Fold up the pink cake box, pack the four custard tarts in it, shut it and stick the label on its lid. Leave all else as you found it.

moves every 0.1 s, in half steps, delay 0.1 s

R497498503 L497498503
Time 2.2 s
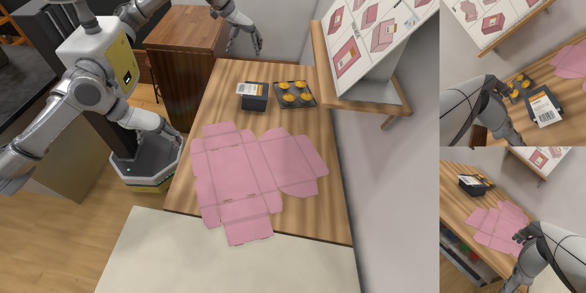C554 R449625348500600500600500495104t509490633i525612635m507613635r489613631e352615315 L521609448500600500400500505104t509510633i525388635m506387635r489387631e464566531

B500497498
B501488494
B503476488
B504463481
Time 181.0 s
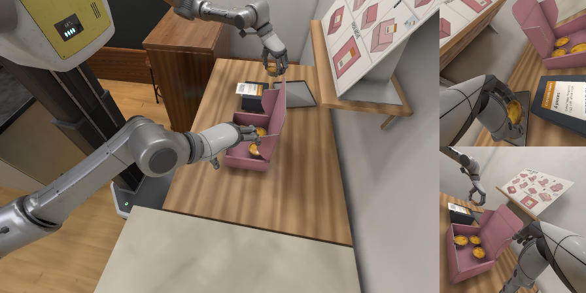C554 R507610327533593519580462546104t509490633i525613635m506613635r488613631e394589266 L551632445512599503440504580051t513484634i525419635m507414635r489421631e459589513

L423500423501530506500t499495500
L421500423501530506500t499494500i500504500m500503500r500501500
L422498421501530506500t499494499
L422498421501528506500t499494499
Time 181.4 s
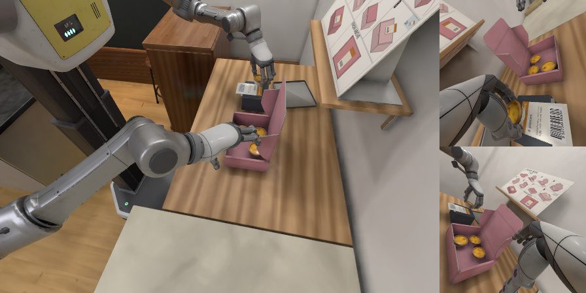C554 R507610327533593519580462546104t509490633i525613635m506613635r488613631e394589266 L535632429509600503457501590051t513484634i525419635m507414635r489422631e459590512

L424500420501528504500t499494499m500502499
L432500417499526504500t498494499
L441502409499524504500t498494499e521524449
L458506402500520502500t498494500e528528434
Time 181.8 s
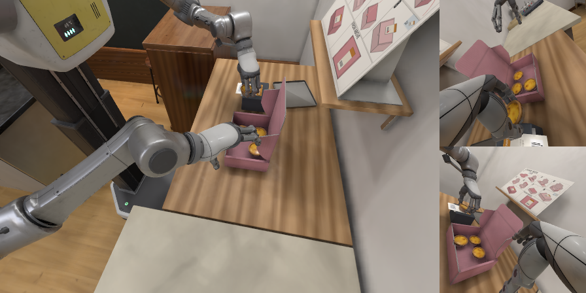C554 R507610327533593519580462546104t509490633i525613635m506613635r488613631e394589266 L522632412507600502474500597050t513483634i525419636m507415635r489422631e462594505

L471508398500516502500t498494500e533526423
L480508394500514500500t498494500
L485508395498512500500t498494499
L487508395498512500500t498495499
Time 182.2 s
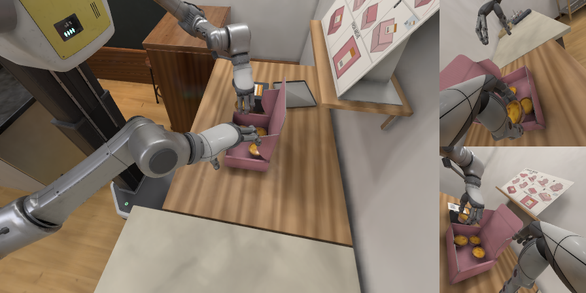C554 R507610327533593519580462546104t509490633i525613635m506613635r488613631e394589266 L517634390507600502485499599050t513483634i525420636m507415635r489422631e468598489

L487508397498512500500t498495499
L486508403500510498500t498495499
L486506413500510498500t498495500
L490504445t498495500
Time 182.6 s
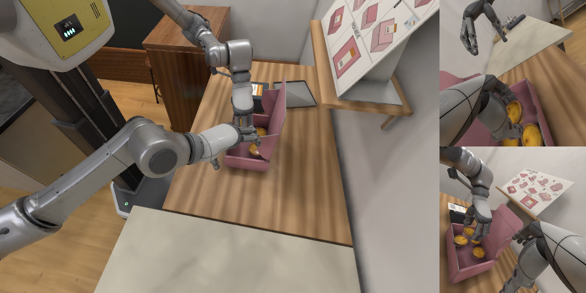C554 R507610327533593519580462546104t509490633i525613635m506613635r488613631e394589266 L515637370507600501493499600050t513483634i525420636m507415635r489422631e474600471

Lt498494500i500504500m500503500r500501500
Lt498493499
Lt498493499
Lt498493499i499504499
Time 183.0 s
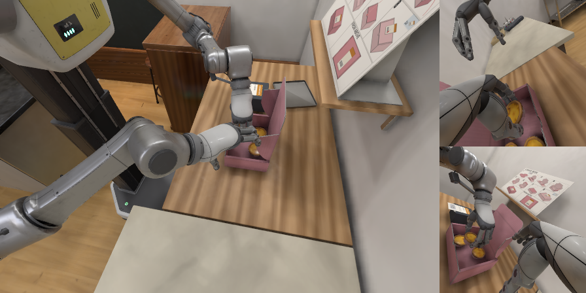C554 R507610327533593519580462546104t509490633i525613635m506613635r488613631e394589266 L514637367507600501494499600049t513483634i526420636m507415635r489423631e474600469

Lt497494499
Lt497494499
L500498502t497494499
Lt497494499
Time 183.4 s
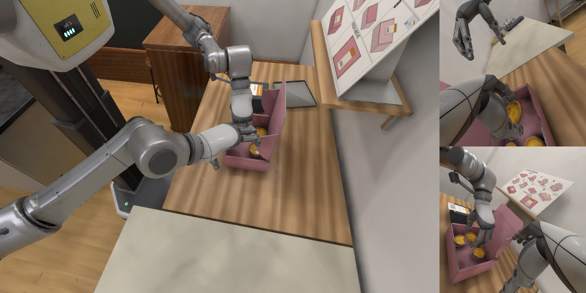C554 R507610327533593519580462546104t509490633i525613635m506613635r488613631e394589266 L514637367507600501494500600049t513483634i525420635m507415635r489423631e474600469

Lt497494499
Lt497494499
L498498502t497494499
L498512498t497494499
L497536492t497494499
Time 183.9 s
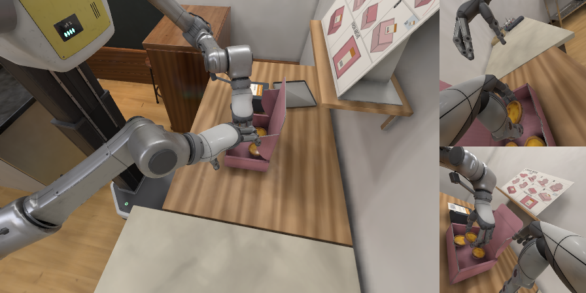C554 R507610327533593519580462546104t509490633i525613635m506613635r488613631e394589266 L515638367507600501494500600049t513483634i525420635m507416635r489423631e474600469

L496556489t497494499
L495562487t497494499
L496556489t497494499
L496546491t497494499
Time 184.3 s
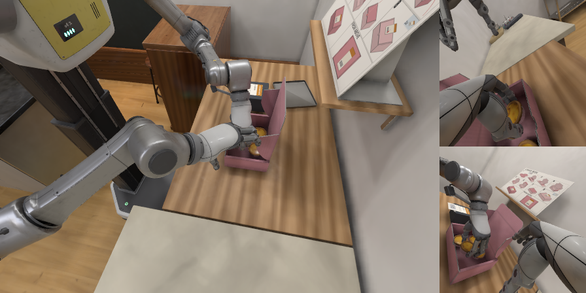C554 R507610327533593519580462546104t509490633i525613635m506613635r488613631e394589266 L514650364507600501494499600048t513483634i525420635m507416635r489423631e471604466

L497538496t497494499
L498530498t497494499
L498520500t497494499
L498508500t497494499
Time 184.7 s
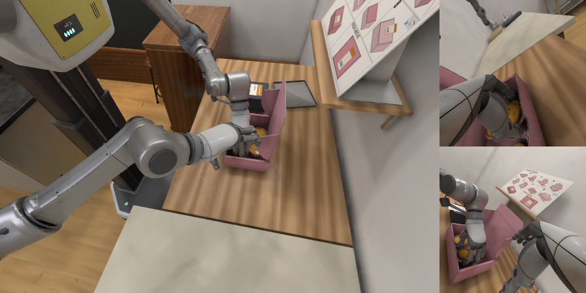C554 R507610327533593519580462546104t509490633i525613635m506613635r488613631e394589266 L514656363507600501494499600048t513483634i525420635m507416635r489423631e469605464

Lt497494499
Lt497494500
Lt497494500
Lt499497500i500502500m500501500
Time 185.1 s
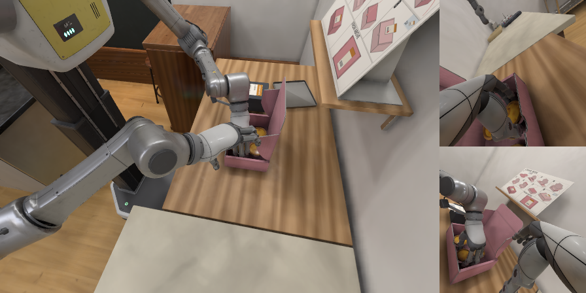C554 R507610327533593519580462546104t509490633i525613635m506613635r488613631e394589266 L514657363507600501494500600048t513483634i525421635m507416635r489423631e469605464

Lt500500499i500499500m500499500
Lr500499500
Lt500501500i500499500m500499500
Lt500501500i500499500m500499500r500498500
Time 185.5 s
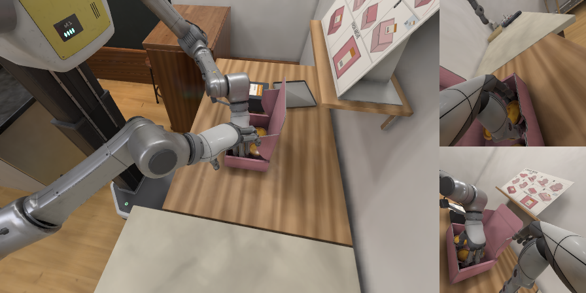C554 R507610327533593519580462546104t509490633i525613635m506613635r488613631e394589266 L514657363507600501494500600051t513484633i525419636m507415635r489423631e469605464

Lt500502500i500499500m500498500r500498500
Lt499505500i500494500m500495500r500495500
Lt499508500i500489500m500493500r500489500
Lt499505500i500491500r500487500
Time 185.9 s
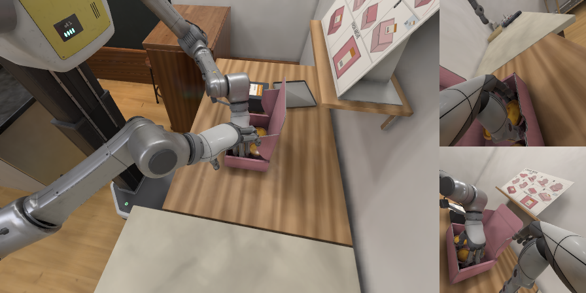C554 R507610327533593519580462546104t509490633i525613635m506613635r488613631e394589266 L514657363507600501494500600062t512489634i525413636m507410635r489416631e469605464

Lm500498500r500491500
Lt500499500
hold
L499486504
L499466506
